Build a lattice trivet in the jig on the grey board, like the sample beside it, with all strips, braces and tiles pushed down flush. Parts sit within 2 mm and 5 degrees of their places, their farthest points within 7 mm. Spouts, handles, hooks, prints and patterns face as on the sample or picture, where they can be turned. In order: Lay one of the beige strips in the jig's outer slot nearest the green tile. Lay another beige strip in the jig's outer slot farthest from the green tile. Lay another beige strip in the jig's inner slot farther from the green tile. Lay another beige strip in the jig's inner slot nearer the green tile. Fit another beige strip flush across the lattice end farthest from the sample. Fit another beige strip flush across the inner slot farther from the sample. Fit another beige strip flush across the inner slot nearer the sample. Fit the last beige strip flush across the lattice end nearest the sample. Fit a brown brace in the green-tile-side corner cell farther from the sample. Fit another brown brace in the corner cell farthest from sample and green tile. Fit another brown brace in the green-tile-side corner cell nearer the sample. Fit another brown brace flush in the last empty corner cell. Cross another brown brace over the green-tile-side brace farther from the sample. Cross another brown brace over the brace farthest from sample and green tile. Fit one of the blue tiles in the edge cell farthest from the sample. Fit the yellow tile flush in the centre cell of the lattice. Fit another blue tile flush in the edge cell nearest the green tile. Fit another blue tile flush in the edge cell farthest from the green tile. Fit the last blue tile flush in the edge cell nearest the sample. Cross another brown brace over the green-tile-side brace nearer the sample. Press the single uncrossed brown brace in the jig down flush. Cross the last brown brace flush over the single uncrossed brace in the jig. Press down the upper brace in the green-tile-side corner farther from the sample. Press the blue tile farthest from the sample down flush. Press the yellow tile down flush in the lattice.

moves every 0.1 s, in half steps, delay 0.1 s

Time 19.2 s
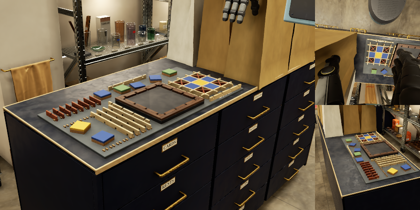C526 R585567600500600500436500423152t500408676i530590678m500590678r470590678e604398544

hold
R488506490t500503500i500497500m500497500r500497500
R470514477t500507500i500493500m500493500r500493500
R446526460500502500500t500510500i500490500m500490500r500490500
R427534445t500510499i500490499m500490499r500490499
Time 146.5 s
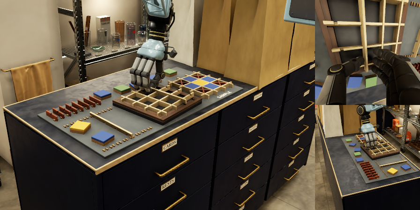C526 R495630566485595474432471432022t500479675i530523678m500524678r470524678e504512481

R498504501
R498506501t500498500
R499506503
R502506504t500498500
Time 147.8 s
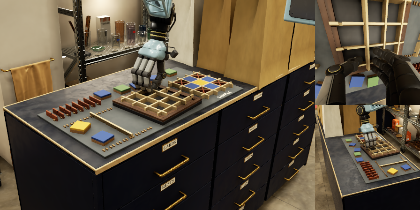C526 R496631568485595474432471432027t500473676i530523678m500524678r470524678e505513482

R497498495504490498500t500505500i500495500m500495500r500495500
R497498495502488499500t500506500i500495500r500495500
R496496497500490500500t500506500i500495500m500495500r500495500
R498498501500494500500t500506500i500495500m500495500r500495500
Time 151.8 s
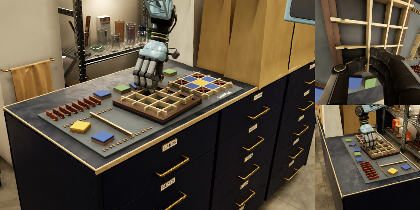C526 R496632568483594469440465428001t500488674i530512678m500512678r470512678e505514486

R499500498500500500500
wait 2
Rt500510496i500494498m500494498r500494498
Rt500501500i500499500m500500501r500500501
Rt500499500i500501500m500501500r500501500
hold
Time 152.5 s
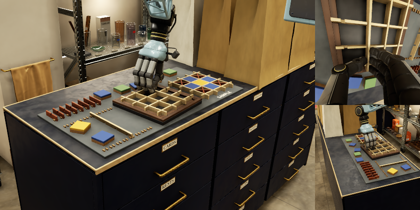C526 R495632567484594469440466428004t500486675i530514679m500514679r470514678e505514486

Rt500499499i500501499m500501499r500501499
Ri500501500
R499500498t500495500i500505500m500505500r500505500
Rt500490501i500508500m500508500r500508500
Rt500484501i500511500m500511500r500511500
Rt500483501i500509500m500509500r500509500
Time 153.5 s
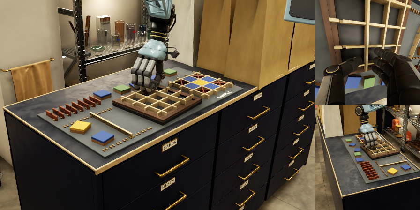C526 R495631567483594469440465428031t500472674i530526678m500526678r470526678e505514485

R504502503501500497500
R503496501
R504488498508500494500t500491503
R504478495518500491500t500494502
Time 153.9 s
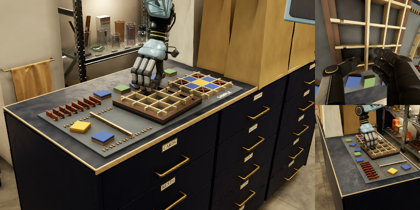C526 R495630567485594470439467428038t500466676i530527678m500527678r470527678e505513483

R516472487523500488500t500502501
R537472479526500485500t500507499e498504403
R562482471526500485500t500508499e503514391
R579492462529498487500t500506499e510524383
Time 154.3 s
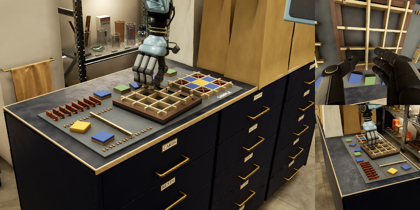C526 R501625565493599486437485424037t500466677i530527678m500527678r470527678e504513465

R578496465526498489500t500504499e514524394
R556500474520500487500
R532502488512500489500
R513504495t500501500
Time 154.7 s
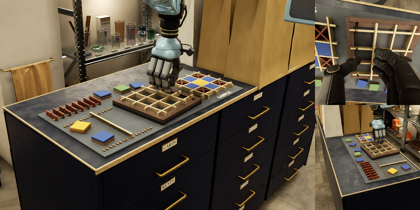C526 R513624559500600501437501422033t500470676i530527678m500527678r470527678e506516450

hold
hold
hold
R494504505
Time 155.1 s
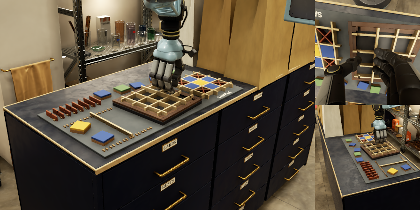C526 R515625558503600503437504422032t500471676i530527678m500527678r470527678e506517447

R488506508
R489508510
R494508505
R498510501
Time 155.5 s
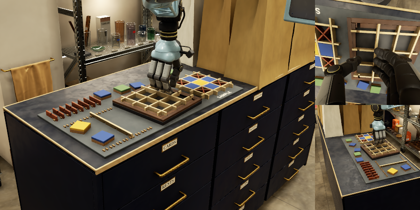C526 R513626560503600503437504422032t500471676i530527678m500527678r470527678e506518449

R499512498
R500514500
R500518500e504516498
R503520501r500501501e504520495
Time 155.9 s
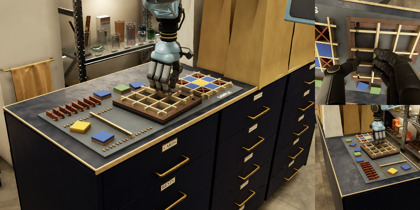C526 R513627560502600502437503422031t500471676i530525677m500525677r470525677e506518450

R503524501m500502501
R503524501i500502501
Ri500503502m500503502r500503502
Rm500504502
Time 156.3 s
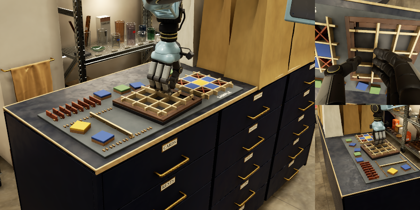C526 R513627560501600502437502422030t500471676i530525677m500525677r470525677e506518450

Rr500504502
R503524501i500504502
R503526501i500505503m500505503
R503530501r500505503
R503532501m500506503
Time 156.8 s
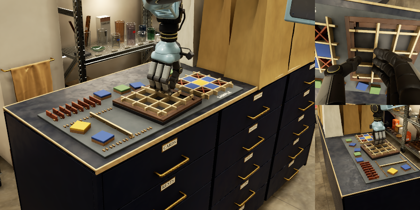C526 R513627560501600501437502422030t500471676i530525677m500525677r470525677e506518450

R503532501i500505504
R503530501i500505503m500506503r500506502
Ri500505503
Ri500506503m500506503
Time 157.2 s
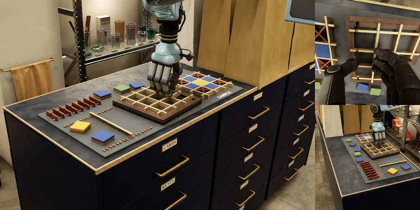C526 R513628560501600501437502422031t500471676i530526678m500525678r470525678e506519451

Rm500507503
R502522499t500502500i500501501m500501501r500501501
R502504499t500505500i500496500m500496500r500496500
R496484493i500495500m500495500e503496476
R477474469504502498500t500505500i500495500m500495500r500495500e505486457
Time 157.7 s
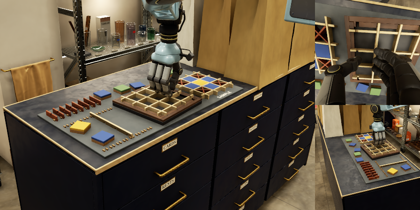C526 R513628560502600502437502422027t500474676i530524678m500524678r470524678e506518450

R453472439500502500500t500505500i500495500m500495500r500495500e508476440
R435486416499502503500t500505500i500496500m500496500r500495500e511470429
R426496407497504504500t500503499i500498499m500498499r500499499e515474427
R424500404495504503500t500509497i500495499m500495499r500496499e517478431
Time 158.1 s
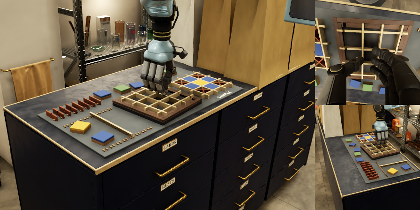C526 R503624547501600502436502423016t500479676i530518678m500518678r470518678e508513436

R423500402495504503500t500501500i500499500m500499500r500499500e517480437
R423500402496502505500t500505499i500498500m500498500r500497500e517476442
R422500405496502505500t500497502i500501501m500501501r500501501e518478444
R422500405496504505500t500498501e518478448
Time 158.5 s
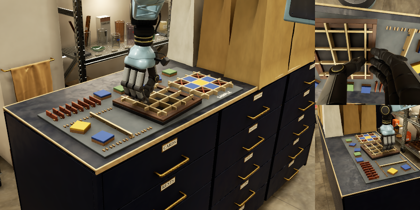C526 R489624530499600499434499425010t500483675i530516678m500516678r470517678e511509426

R426502407496504505500r500501500e518484455
R434508415496502505500e515486463
R446518429495502503500e514498470
R464528456
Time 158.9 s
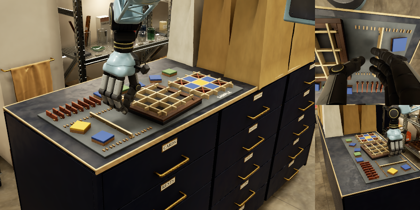C526 R472625509496600496433495426012t500481676i530517678m500517678r470517678e515506415

R481534476
R495524494499500503500
R499510498
hold
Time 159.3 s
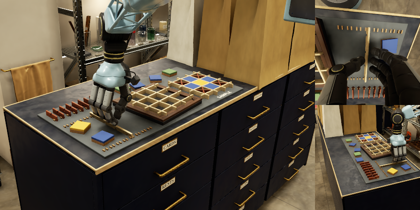C526 R468630504496600495432493427013t500481676i530517678m500517678r470517678e516508415

hold
R501500502
R502504504
R503508505500502500500
R503510505
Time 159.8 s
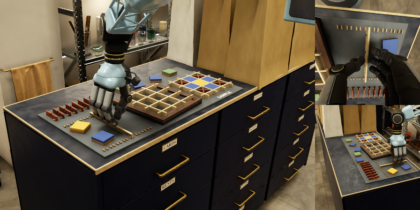C526 R469631505495600495432493427013t500481676i530517678m500517678r470517678e515509415

R502510504
R503512501
R503512501e501514502
R501512502e501514502
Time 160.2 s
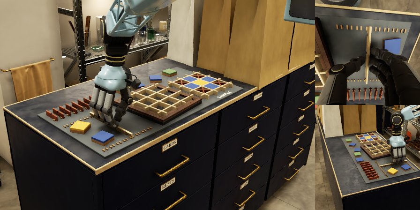C526 R469633505495600495432493427013t500481676i530517678m500517678r470517678e515509416

R500512500e501512502
R500512500
R500512500
R500510500
